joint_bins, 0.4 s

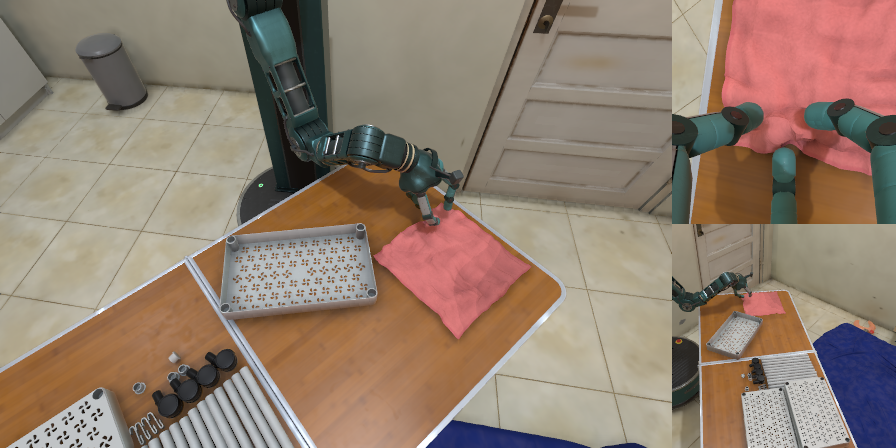R joints -43 26 104 50 -85 119, 376 440 746, 14 46 -88, 44 -82 -36, 35, tips 0 -26 152, 22 13 152, -23 13 153. Torso joints 439. Camera 904 305 1394, -58 -11 -81, -14 99 -3

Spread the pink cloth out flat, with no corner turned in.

99 125 121 111 136 106 61 128 128 128 128 128 128 128 128 128 128
